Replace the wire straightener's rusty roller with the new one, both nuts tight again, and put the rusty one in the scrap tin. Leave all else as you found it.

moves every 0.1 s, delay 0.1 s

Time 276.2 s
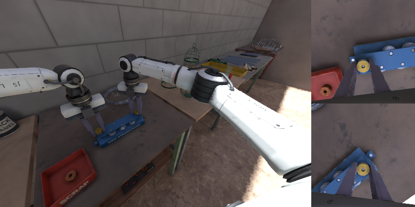C538 R473598356500600500598500481029e538536319 L435598324500600500578500562030e396516262

R499501500500520500500 L500500500500520500500
R499501500500533500500 L499500500500532500500
R500501500500543500500 L500500500500543500500
R500501500500547500500e500498500 L500500500500548500500
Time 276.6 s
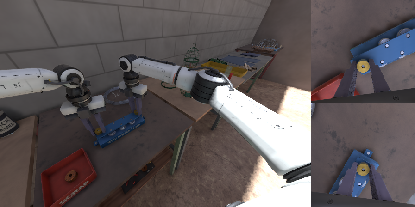C538 R473598356500600500579500438029e538537319 L435598324500600500598500520030e395518262

R500501500500548500500 L500500500500548500500
R500501500500549500500 L499500500500548500500
R499501500500549500500 L499500500500548500500
R499501500500548500500e500499500 L499500500500548500500e499503500
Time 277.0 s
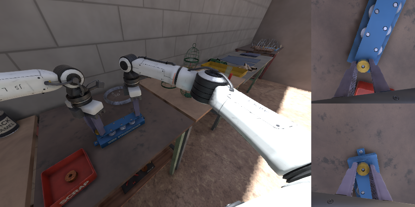C538 R473598356500600500515500401029e538537319 L435599324500600500585500448030e394521262

R500501500500548500500 L499500500500548500500
R500501500500548500500 L499500500500549500500
R500501500500548500500 L499500500500549500500
R500501500500549500500e500499500 L499500500500548500500
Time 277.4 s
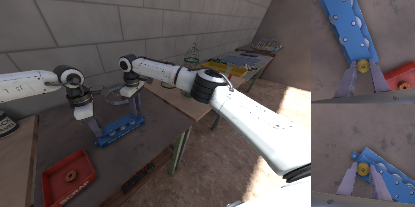C538 R473598356500600500453500412029e538537319 L435599324500600500536500407030e394523262

R499501500500549500500 L499500500500548500500e499503500
R500501500500548500500 L499500500500548500500
R500501500500548500500 L499500500500548500500
R500501500500549500500 L499500500500549500500
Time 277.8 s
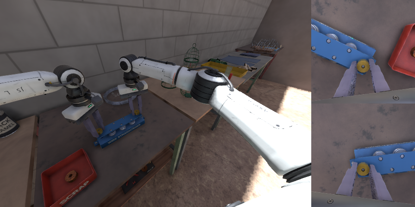C538 R473598356500600500403500476029e538537319 L435599325500600500455500411030e393525262

R499501500500546500500 L501500500500546500500
R499501500500532500500 L501500499500532500500
R499501500500516500500 L500500499500517500500
R499500500500506500500 L500500499500508500500
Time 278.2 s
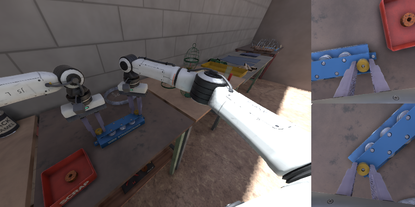C538 R473598356500600500403500523029e538538319 L435599325500600500420500439030e393527262

hold
hold
R499500499500508500500 L500500499500508500500e501496500
R499500499500515500500 L500500499500516500500
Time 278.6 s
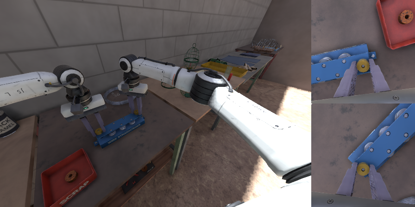C538 R473598356500600500404500529029e538538319 L435599324500600500416500446030e393526262

R499500500500524500500e502498500 L500500500500524500500e500501500
R499500500500530500500 L499500500500529500500
R500500501500523500500 L499500500500522500500
R500500501500512500500 L499500500500510500500
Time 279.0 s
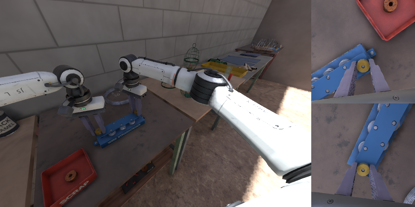C538 R473598356500600500420501559030e538538319 L435599324500600500403500477029e393527262

L499500500500505501500
hold
hold
R499500500500514500500
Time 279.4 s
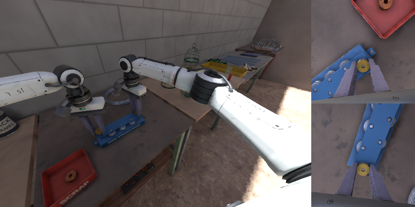C538 R473598356500600500422500562029e538538319 L435599324500600500402500480029e393527262

R499500500500526500500
R499500500501519500500
hold
R500500500500503500500 L499500500500501500500
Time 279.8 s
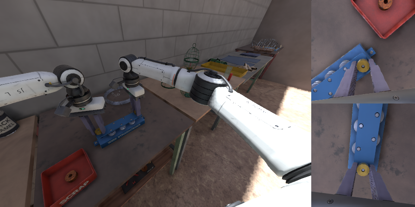C538 R473598356500600500439500579029e538538319 L435599324500600500402500480029e393527262

hold
R500500500500502500515 L499500500500501500515
hold
hold
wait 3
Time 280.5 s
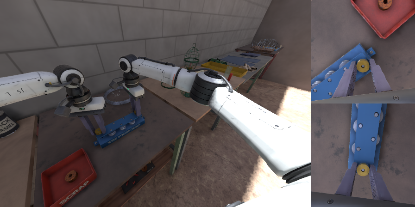C538 R473598356500600500440500580044e538538319 L435599324500600500402500481044e393527262

R500499500 L501499500
R500491500 L501491500
R501480500 L501480499
R505470499e504483500 L501470494
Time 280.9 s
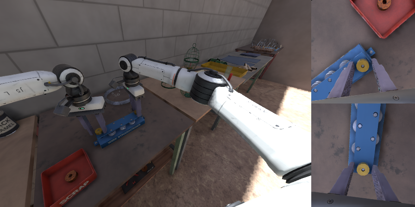C538 R473597356500600500440500580044e538537319 L435597324500600500402500481044e393526262

R511464498e510480501 L502465488
R518465497e517483502 L502465483
R521469496e521486502 L503469479
R518477496 L503476482
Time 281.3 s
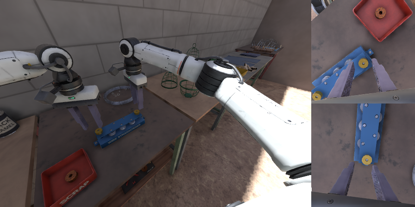C538 R479581355500600501440500580044e545528320 L436581318500600501402500481044e391518257

R512484497 L502485487
R506492499 L500493494
hold
L500500500
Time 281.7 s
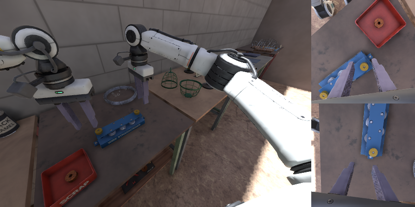C538 R484575354500600500440500580044e548526320 L436575314500600500402500481044e389516255

hold
hold
L500500500
hold
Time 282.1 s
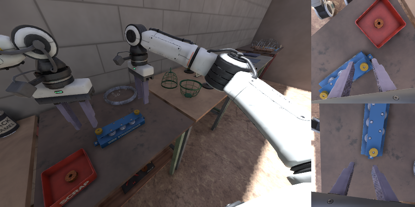C538 R484575354500600500440500580044e548527320 L436575314500600500402500481044e390516255

hold
hold
hold
hold
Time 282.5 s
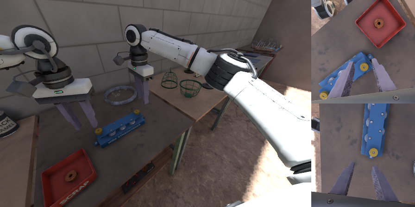C538 R484575354500600500440500580044e548527320 L436575314500600500402500481044e390516255

done
